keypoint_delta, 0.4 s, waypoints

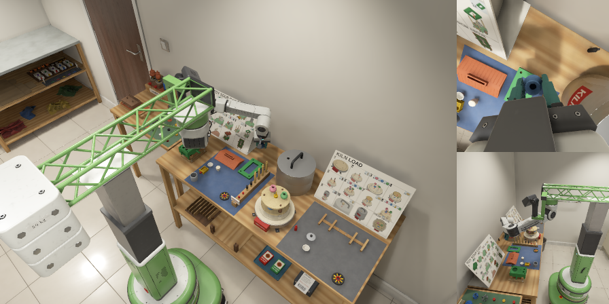R 148 1355 1403, 2 97 26, 100 0 -7, 37. Base. Camera 2305, -3 71 71, 100 4 0

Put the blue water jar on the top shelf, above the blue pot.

R473467361523500509506501481
